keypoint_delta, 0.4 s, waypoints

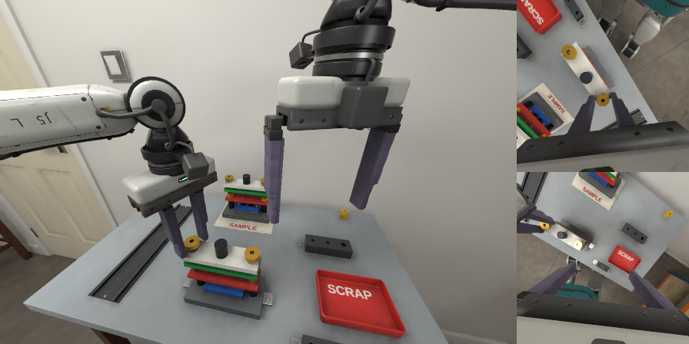R 89 159 206, 0 100 0, 98 0 22, 128. L -133 280 245, 0 100 0, -59 0 -80, 40. Base. Camera 433, 0 45 89, 100 0 0

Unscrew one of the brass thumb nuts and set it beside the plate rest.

R500500500 L500500500516500542483500458 B500500500
